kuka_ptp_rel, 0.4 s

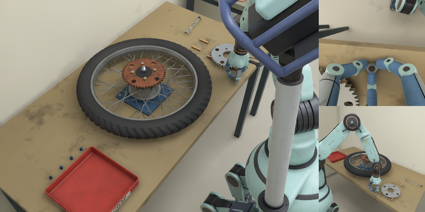R joints 39 28 117 14 27 -120, 308 -277 14, 1 -1 -100, 36 93 -1, 17, tips 0 -17 146, 15 8 146, -13 7 146. Torso joints 194. Base. Camera -168 777 1083, 44 -49 -75, -76 -66 -1

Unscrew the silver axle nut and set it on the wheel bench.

GRIP(46.7)
SET_thumb({thumb_x 0.0, thumb_y -12.0, thumb_z 0.5})
SET_index({index_x 11.2, index_y 7.4, index_z 0.4})
SET_middle({middle_x -12.5, middle_y 7.7, middle_z 0.4})
